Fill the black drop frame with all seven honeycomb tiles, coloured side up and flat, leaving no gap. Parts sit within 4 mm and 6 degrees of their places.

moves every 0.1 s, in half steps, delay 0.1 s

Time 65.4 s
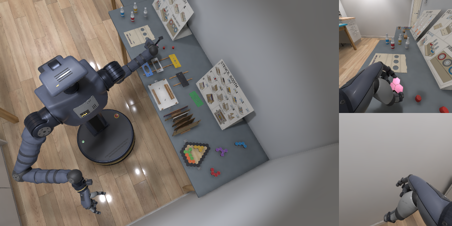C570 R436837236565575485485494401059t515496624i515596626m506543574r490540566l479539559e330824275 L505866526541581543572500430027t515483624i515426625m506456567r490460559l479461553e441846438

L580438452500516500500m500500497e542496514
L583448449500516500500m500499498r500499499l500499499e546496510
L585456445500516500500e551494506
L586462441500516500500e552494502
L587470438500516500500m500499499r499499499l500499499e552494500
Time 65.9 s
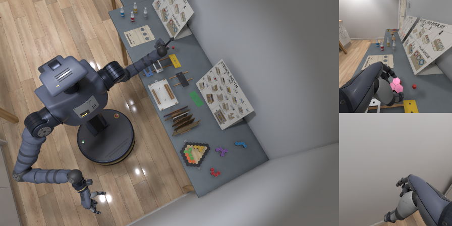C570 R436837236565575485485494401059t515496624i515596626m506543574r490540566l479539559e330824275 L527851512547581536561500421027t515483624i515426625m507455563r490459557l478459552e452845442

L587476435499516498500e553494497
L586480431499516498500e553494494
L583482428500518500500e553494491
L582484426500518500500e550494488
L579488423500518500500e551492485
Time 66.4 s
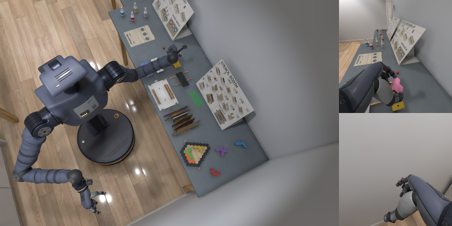C570 R436837236565575485485494401059t515496624i515596626m506543574r490540566l479539559e330824275 L550845494551581529548500412028t515483624i515426625m507455562r490458556l478458551e466843440

L577490420500516500500e550492481
L574494417500516500500e548492479
L571496414499516498500e546492476
L569496414499518498500e543492473
L565496410500518500500e542490472
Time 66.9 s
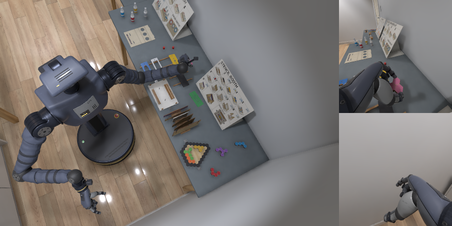C570 R436837236565575485485494401059t515496624i515596626m506543574r490540566l479539559e330824275 L571843471555581521535500406028t515483624i515426625m507455562r490458556l478458551e480841435

L561498408500518500500e541490467
L558500405497516500500e538492464
L554500403499516498500e537492463
L548500400500518500500e533492461
L544500398500518500500e530492458
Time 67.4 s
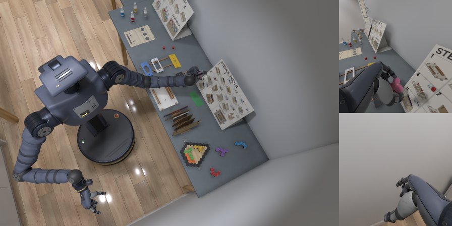C570 R436837236565575485485494401059t515496624i515596626m506543574r490540566l479539559e330824275 L587843446558581512520501402028t515483624i515426625m507455562r490458556l478458551e491839427

L540500397499516498500e529492454
L535500393499516498500e525492452
L529500393498518501500e522492452
L526500393498518501500e521492450
L522500391500518500500e516494449
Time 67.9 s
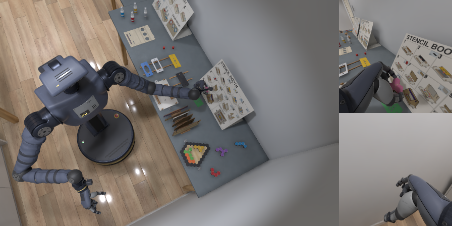C570 R436837236565575485485494401059t515496624i515596626m506543574r490540566l479539559e330824275 L597843417558581503505500400028t515483624i515426625m507455562r490458556l478458551e498836414

L516498391500516500500e514492449
L511500390499516498500
L508498396499516498500
L503500434
L502500477500504500500t500489499i501512498r500499499
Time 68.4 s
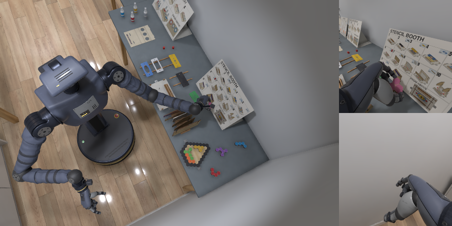C570 R436837236565575485485494401059t515496624i515596626m506543574r490540566l479539559e330824275 L600843389559581495490500400028t515483624i515426625m507455562r490458556l478458551e502834400

hold
hold
hold
hold
L499500453500508500500
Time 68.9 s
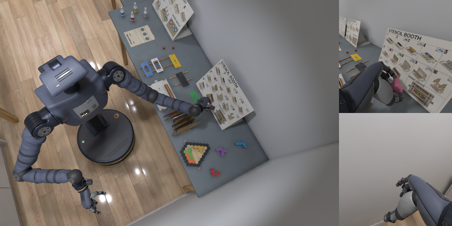C570 R436837236565575485485494401059t515496624i515596626m506543574r490540566l479539559e330824275 L600843388559581494490500401028t515483624i515426625m507455562r490457556l478458551e502834398

L497500408500514500500
L494502386500516500500
L491506386500516500500
L488508389500516500500
L485510391499516498500e495488451
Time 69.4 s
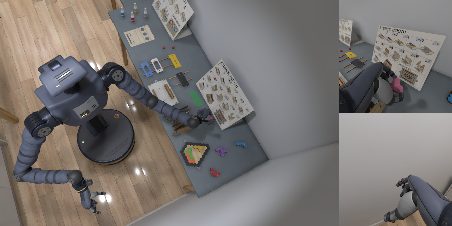C570 R436837236565575485485494401059t515496624i515596626m506543574r490540566l479539559e330824275 L599844363557581487477501403028t515483624i515426625m507455562r490457556l478458551e502832387

L481514392497516500500e493488456
L478518392498518501500
L474522393500518500500
L473526396500516500500
L472532397500516500500
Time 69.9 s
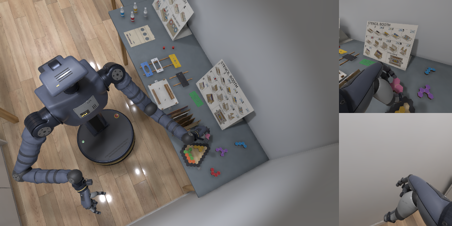C570 R436837236565575485485494401059t515496624i515596626m506543574r490540566l479539559e330824275 L594849334555581478463500407028t515483624i515426625m507455562r490457556l478458551e499829374

L470540401500516500500
L468550408500516500500
L472560416500516500500
L477574430497516500500
L481582448497512500500
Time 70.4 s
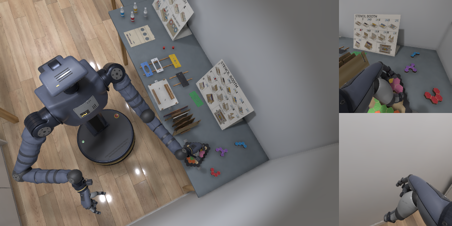C570 R436837236565575485485494401059t515496624i515596626m506543574r490540566l479539559e330824275 L586862308551581471450501413028t515483624i515426625m507455562r490457556l478458551e495824361

L487576469500510500500
L494558487500508500500
L499534498
L500512500
hold
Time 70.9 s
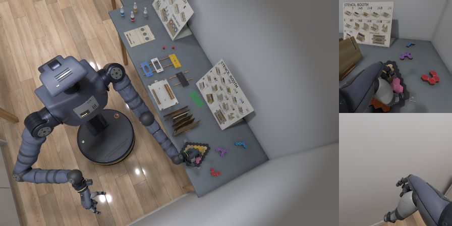C570 R436837236565575485485494401059t515496624i515596626m506543574r490540566l479539559e330824275 L584877302549581467444500417028t515483624i515426625m507455562r490457556l478458551e494820356

L498500501
hold
hold
hold
L501502504501502502500
L501504504501504504500
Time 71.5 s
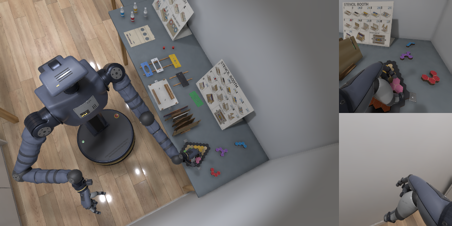C570 R436837236565575485485494401059t515496624i515596626m506543574r490540566l479539559e330824275 L584877303549581467444500417028t515483624i515426625m507455562r490457556l478458551e494820356

L501508504
L501512502
L499510498501498502500
L497504497
L496502498500498500500
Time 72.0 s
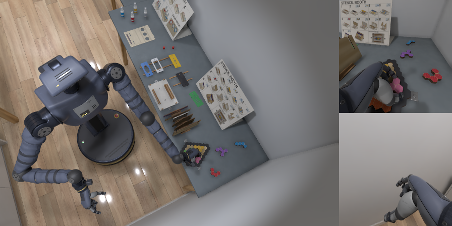C570 R436837236565575485485494401059t515496624i515596626m506543574r490540566l479539559e330824275 L584880303547582467443499418028t515483624i515426625m507455562r490457556l478458551e495819356

L498504501
hold
L500504500
hold
L500500500
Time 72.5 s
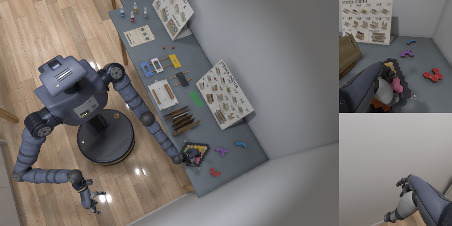C570 R436837236565575485485494401059t515496624i515596626m506543574r490540566l479539559e330824275 L583881303547582468444499417028t515483624i515426625m507455562r490457556l478458551e495818355

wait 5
Lt500494499i501506499
Lt499500500i500501500
Lt500502500i500498500
Lt500503500i500497500
Lt500504500i500496500
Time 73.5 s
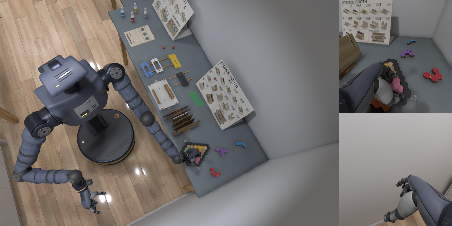C570 R436837236565575485485494401059t515496624i515596626m506543574r490540566l479539559e330824275 L583881303547582468444499417030t514485624i515425625m507455562r490457556l478458551e495818355

Lt500507500i500492500m500501503r500501502l500501501
Li500492500m500501506r500502506l501503503
Lr500502506l500501504
Lt501500500i500498500m500500506r500502504l500501503
Lm500500506r500500504l501501506
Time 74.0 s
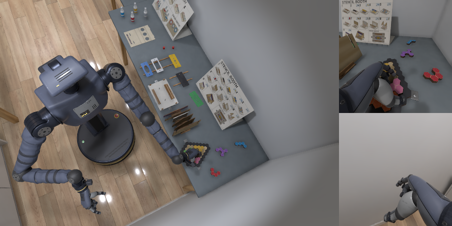C570 R436837236565575485485494401059t515496624i515596626m506543574r490540566l479539559e330824275 L583881303547582468444499417041t514492624i515416625m507456567r490459560l478460553e495818355

L500498500m500501505r500500504
L500496500
R501502510502496499500 L500486500500502500500r500500502
R505504527504490499500 L500470500500504500500
R509508550509482498500 L501452504500512500500
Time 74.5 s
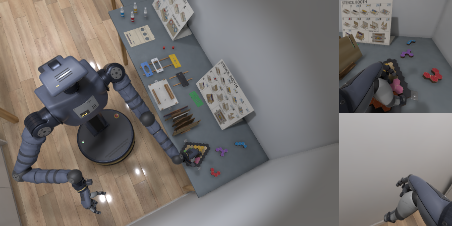C570 R436837237565574486486494401059t515496624i515596626m506543574r490540566l479539559e330824275 L583879303547582468444499417040t515491624i515415625m507457574r490460566l479461559e495819356

R512512572510476496500 L499434508500522500500m500500501
R514514586513472497500 L497420515501532502500e497550564
R516516595513472497500 L497412521501536502500e519536576
R518518598513472497500 L495414528503538500500e531524584
R520518599514472498500 L490418535501538502500e528518581
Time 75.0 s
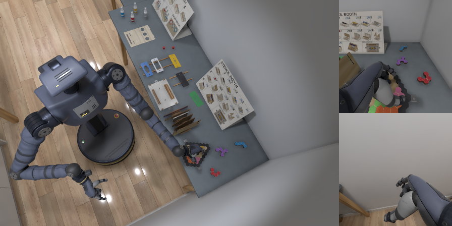C570 R439840257568573508507504400059t515496624i515596626m506543574r490540566l479539559e326824278 L583861305538583459427500431040t515491624i515415625m507457575r490460566l479461559e494831370

R518518598514472501500 L487422543501538502500
R518518598513472500500 L485428553501538502500
R518518598513470500500e512514505 L483436563501538502500
R518518598514470501500e517514504 L481444570501538502500
R520516596513472502500e525520507 L479452574501538502500
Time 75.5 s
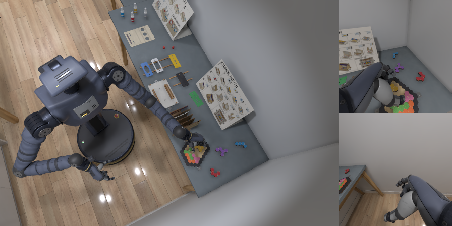C570 R444845284563570533532516407059t515496624i515596626m506543574r490540566l479539560e328828281 L578842318522584450408500460040t515491624i515415625m507457575r490460566l479461559e500835391

R521516598514472504500 L477460578501538502500
R520518596514472504500 L477468583501538502500
R518518598514472504500 L477476583501538502500
R520518599514472504500 L475480585500538500500
R521518598512472505500 L474484586500538500500
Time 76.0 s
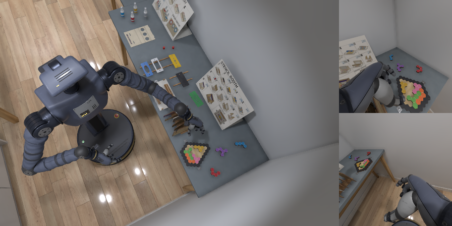C570 R448850311549566557554528421059t515496624i515596626m506543574r490540566l479539560e336835284 L571832338503585448400500494040t515491624i515415625m507457575r490460566l479461559e501833416

R521518598512472505500 L474488586501538502500e486474600
R520518599512472505500 L474494586501536502500e483466599
R520518594511472506500 L474496586501536502500e475472585
R519516589511472506500 L474498586503538500500
R517514575509474508500 L474500586503538500500
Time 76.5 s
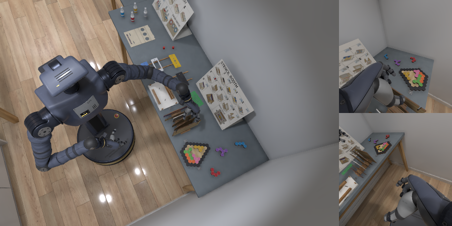C570 R453855338529561574570539441059t515496624i515596626m506543574r490540566l479539560e350843290 L563829361486586451404500528040t515491624i515415625m507457575r490460566l479461559e496827442

R513510555508480506500 L473500585500538500500
R508506533505486503500e528502499 L473500585500538500500
R502502514 L473502585503536500500
L471502583503536500500
L471502583503538500500
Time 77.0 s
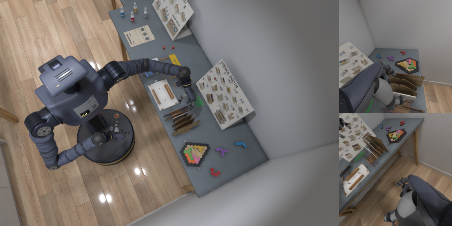C570 R455857352514557581577545455059t515496624i515596626m506543574r490540566l479539560e360846292 L555829384471587460420501559040t515491624i515415625m507457575r490460566l479461559e488825453

R500500500 L473502585503538500500
L473502585501538502500
L473502582501538502500
L473500573503538500500e499470527
L479500561503536500500e502456536
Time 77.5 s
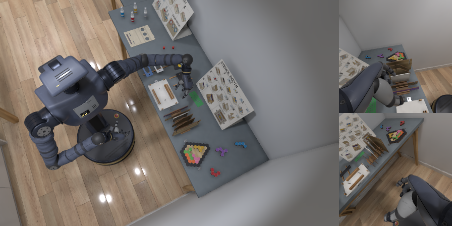C570 R455857352514557581577545455059t515496624i515596626m506543574r490540566l479539560e360846292 L546829407460588473445501583040t515491624i515415625m507457575r490460566l479461559e485821459

L484502546503530500500e503454534
L491502529500520500500e503466521
hold
L500500503501502502500
hold
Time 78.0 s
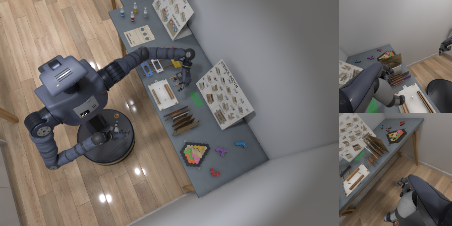C570 R455857352514557581577545455059t515496624i515596626m506543574r490540566l479539560e359846292 L542829418456588483465501594040t515491624i515415625m507457575r490460566l479461559e485812465

hold
B503500497
B510500490
B522500480
L503502492 B534499470
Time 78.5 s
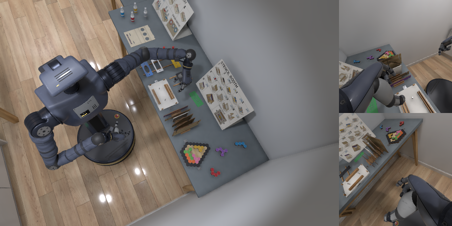C570 R456857350515557580577545454059t515496624i515596626m506543574r490540566l479539560e360846292 L544829416456588484466500594040t515491624i515415625m507457575r490460566l479461559e488812463

R503502492501500502500 B544498460
B552498452
L500500494 B559497448
B564497443
R500500497 B566496441
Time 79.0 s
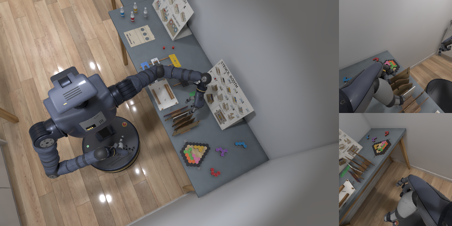C570 R466857322527557577569545443059t515496624i515596626m506543574r490540566l479539560e362846279 L563829373453588491480500598040t515491624i515415625m507457575r490460566l479461559e514812429

B567496441
L499498498 B565496443
B561497447
B555497452
B547498459
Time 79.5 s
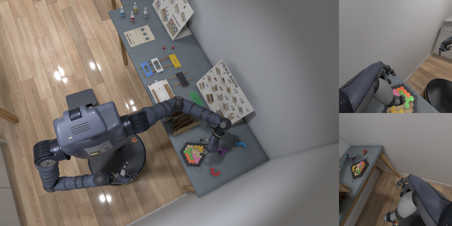C570 R473857280543557570555545430059t515496624i515596626m506543574r490540566l479539560e362846260 L578829308452588501502500600040t515491624i515415625m507457575r490460566l479461559e543812374

B537498467
B526499477
B515499488
L499498511 B508499501
B511500516
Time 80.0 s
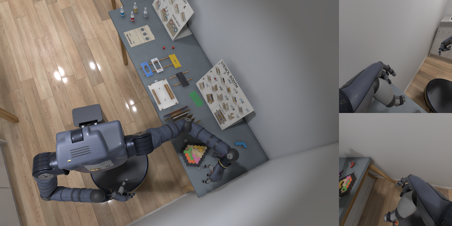C570 R473857257550557565547546424059t515496624i515596626m506543574r490540566l479539560e360846251 L581829274453588507513499599040t515491624i515415625m507457575r490460566l479461559e553812344

B521500535
R503502497 L502502496 B531501551
B535501558
L503502497 B534501556
B527501546
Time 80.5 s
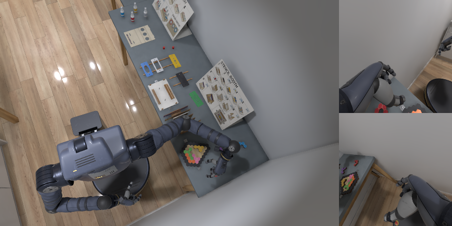C570 R483857252542557571556545431059t515496624i515596626m506543574r490540566l479539560e372846231 L588829283453588500500500600040t515491624i515415625m507457575r490460566l479461559e551812348

L498498507 B516500529
L497498503
R496498501 L496496498
hold
hold
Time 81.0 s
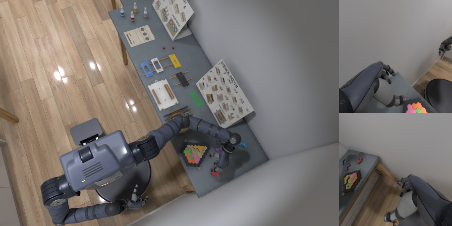C570 R490857250535557574562545436059t515496624i515596626m506543574r490540566l479539560e382846218 L592829290453588496491500600040t515491624i515415625m507457575r490460566l479461559e549812351

L502502499
hold
hold
hold
L506516498t500506500i500494500e502490506
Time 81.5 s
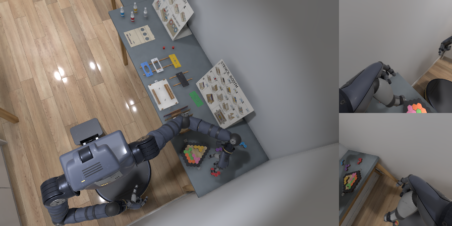C570 R490857250535557574562545436059t515496624i515596626m506543574r490540566l479539560e382846218 L592829289453588496491500600040t515491624i515415625m507457575r490460566l479461559e550812351

L517538496e505482509
L529564494e511488498
L536582493i500499500
L539592490
L541596489
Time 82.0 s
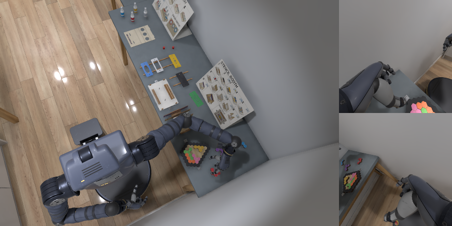C570 R490857250535557574562545436059t515496624i515596626m506543574r490540566l479539560e381846219 L597841288452588496492500600049t515497624i515410625m507457575r490460566l479461559e552810350

L543598489
L542598490500502497500
L537594491
L530586492
L519568494
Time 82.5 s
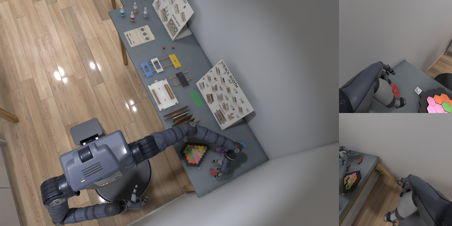C570 R490857250535557574562545436059t515496624i515596626m506543574r490540566l479539560e382846219 L608867286452588497493500600049t515497624i515410625m507457575r490460566l479461559e559814336

L509548498
L503524500
hold
hold
hold
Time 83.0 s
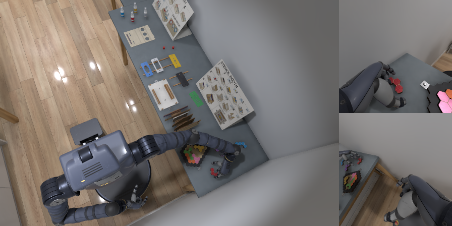C570 R490857250535557574562545436059t515496624i515596626m506543574r490540566l479539560e382846219 L611878285453588497493500600049t515497624i515410625m507457575r490460566l479461559e562816328

hold
L499502493t499495500i500504500
L499506490500502500500
L501510492t500495500i500504500
L500512497t500496500i500505500
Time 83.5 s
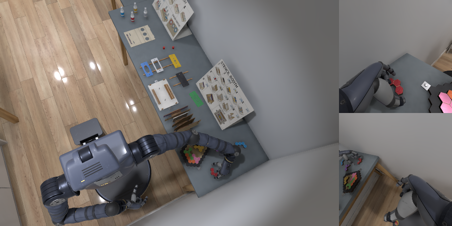C570 R490857250535557574562545436059t515496624i515596626m506543574r490540566l479539560e382846219 L611879284453588497493500600043t515493624i515413625m507457575r490460566l479461559e562816327

L499514498t500496500
L498514501t500496500i500505500
L500512500t500496500i500505500
L500508500t500497500i500505500
Lt500497500i500505500
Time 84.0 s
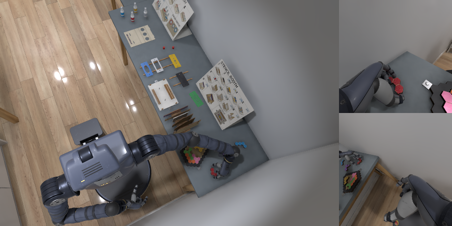C570 R490857250535557574562545436059t515496624i515596626m506543574r490540566l479539560e382846218 L611883283453588497493500600034t515488624i515420626m507457575r490460566l479461559e562817324

L500500500t500497500i500505500
Lt500496500i500505500
Lt500496500i500505500
Lt500498500i500502500
Lt501494499i501506499m500500498r500500499l500499499
L500496500t501490499i501511498m500500497r500500497l500500497
L500492500t501489499i501512498m500500497l501500497
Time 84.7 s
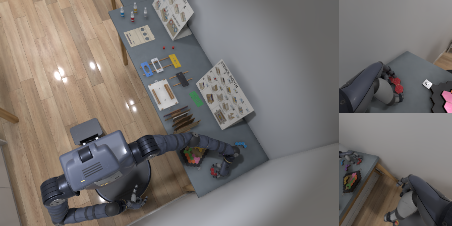C570 R490857250535557574562545436059t515496624i515596626m506543574r490540566l479539560e382846218 L611883283453588497493500600028t515485624i515426626m507457574r490460566l479461559e562817323

L500480500t501487498i501513497m500500497r500500497l501500497
L498466501m500500497r500500497l501499497
L498444501m500500497
L498428501i502512498m500500497r500500497l500500498
L500416500m500500497r500499497l500500498e503468540
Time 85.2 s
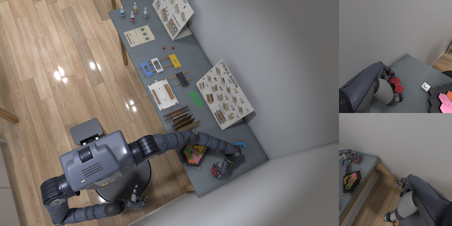C570 R490857250535557574562545436059t515496624i515596626m506543574r490540566l479539560e382846218 L611876284453588497493500600027t515484624i515427625m507457569r490460561l479460554e561816329

L500410500
L499416498m500500497r500499497l500499498
L499428498
L500446500
L500464500m500499498r500499499l500499499
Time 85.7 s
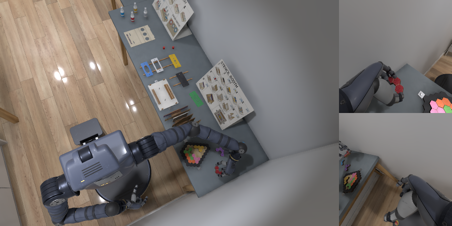C570 R490857250535557574562545436059t515496624i515596626m506543574r490540566l479539560e381846219 L611854283453588497493500600027t515484624i516427625m507456565r490459557l479460552e562808337

L500482500
hold
Lm500499499r499499499l500499500
hold
B500500502
B500500511
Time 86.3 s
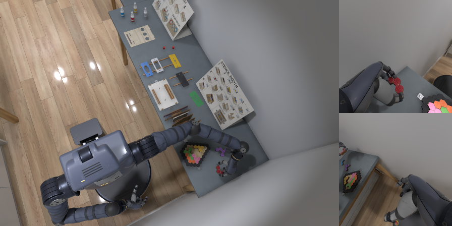C570 R490857250535557574562545436059t515496624i515596626m506543574r490540566l479539560e381846219 L611849283453588497493500600028t515484624i516427625m507455562r490457556l478458551e562807338

B499500527
L500500503 B498500545
L501500507 B498500556
R501500504 B498500560
B498500555
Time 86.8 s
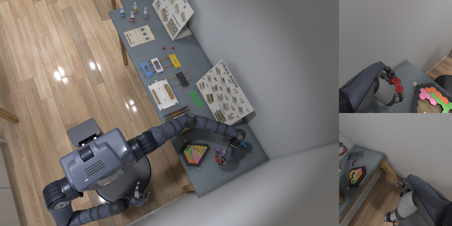C570 R494857256526557578569545443059t515496624i515596626m506543574r490540566l479539560e390846213 L610849305454588492482500598028t515484624i516427625m507455562r490457556l478458551e555806353

B499500543
B500500526
L499498496 B498500508
R499500496 L500500494 B492500494
B482500485
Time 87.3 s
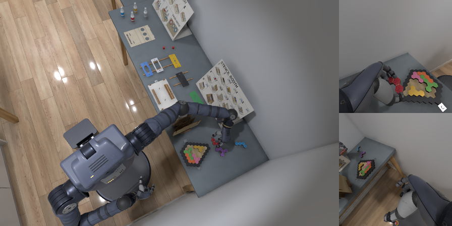C570 R498857265516557580576545453059t515496624i515596626m506543574r490540566l479539560e401846208 L606849328455588485469500595028t515484624i516427625m507455562r490457556l478458551e546807369

B472501477
L495496504 B462501468
L496496501 B453502462
B446503458
B440503453
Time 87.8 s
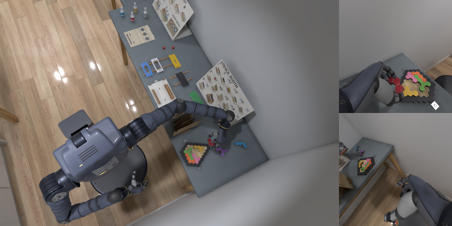C570 R485857273522557579572545447059t515496624i515596626m506543574r490540566l479539560e384846224 L598849327454588489476500597028t515484624i516427625m507455562r490457556l478458551e541807373

R498498501 B435504452
L498500501 B432504450
B430504450
L500500500 B430504452
B432504453
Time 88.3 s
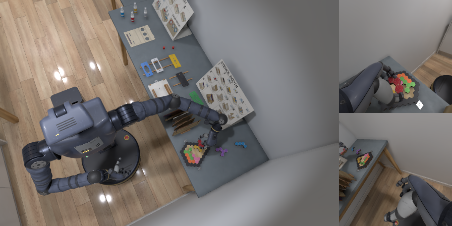C570 R460857293536557574561545435059t515496624i515596626m506543574r490540566l479539560e352845262 L581849325453588497494500600028t515484624i516427625m507455562r490457556l478458551e533807381

B436503456
B441503460
B447503464
B454502469
L502500499 B463502477
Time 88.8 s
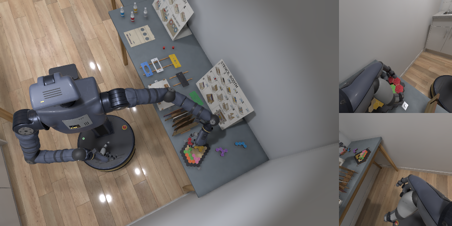C570 R440857316548557567550545426059t515496624i515596626m506543574r490540566l479539560e328846304 L564849328453588505511500599028t515484624i516427625m507455562r490457556l478458551e526807390

B473501482
L502502499 B483501489
R502502496
hold
hold
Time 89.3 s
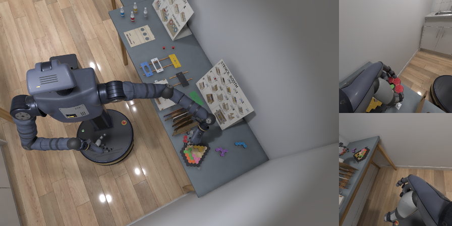C570 R433857326551557564545545423059t515496624i515596626m506543574r490540566l479539560e321846320 L559849332454588508516500599028t515484624i516427625m507455562r490457556l478458551e524807396

hold
hold
L500498503
hold
hold
